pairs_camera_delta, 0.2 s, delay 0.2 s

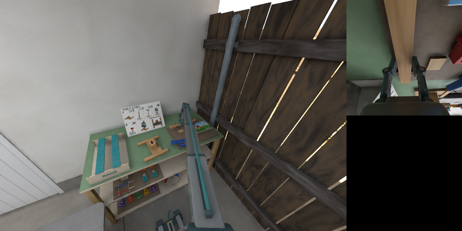R 80 97 1337, -22 87 45, 42 50 -76, 35. Base. Camera 856, 0 -83 -55

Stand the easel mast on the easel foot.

position x=-6 y=-23 z=-30 rotation rx=+0.8 ry=-4.7 rz=-1.2 grip=-35 | base forward=+0 left=+0 turn_left=+0.0
